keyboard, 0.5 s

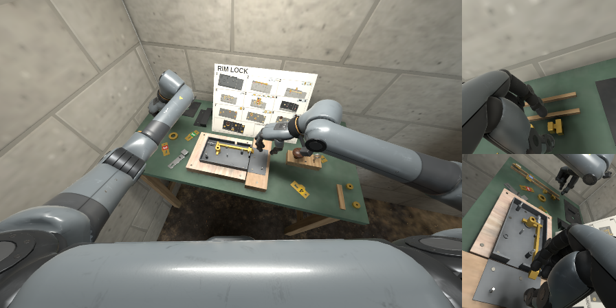R 133 467 326, -1 100 1, -87 -1 49, 24, tips 17 26 124, 25 67 125, 6 67 124, -13 40 67. L -322 525 569, 2 98 19, 99 -5 14, 13, tips 17 -26 124, 25 -67 125, 6 -44 75, -13 -40 67. Base. Camera 1452, 0 84 55, 100 0 0

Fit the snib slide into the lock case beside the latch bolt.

R> d1 L> d1 w1 x1 B 0 0 1.5
